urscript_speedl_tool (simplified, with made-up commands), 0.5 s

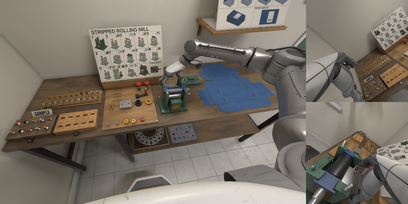R 109 503 531, 1 100 -4, -99 1 -15, 76, tips 11 3 134, 26 95 135, 7 96 135, -11 47 61. L -569 157 219, 0 100 0, 16 0 -99, 104, tips 9 10 133, 25 -112 135, 6 -113 135, -11 -113 131. Base. Head -9 51. Camera 603, 0 78 62, 100 0 0

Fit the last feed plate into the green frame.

right: speedl(in_tool([0.002, -0.001, -0.034, 0.00, 0.00, 0.00]), a=5)
right: rq_move(59)
right: set_thumb([0.001, 0.005, 0.000])
right: set_index([0.000, 0.000, 0.000])
right: set_middle([0.000, 0.000, 0.000])
right: set_ring([0.000, -0.005, 0.014])
left: speedl(in_tool([0.000, 0.000, 0.000, 0.00, 0.00, 0.00]), a=5)
left: rq_move(0)
left: set_thumb([0.000, 0.000, 0.000])
left: set_index([0.000, 0.000, 0.000])
left: set_middle([0.000, 0.000, 0.000])
left: set_ring([0.000, 0.000, 0.000])
set_base([0.000, 0.000, 0.000])
set_head([0.00, 0.00])
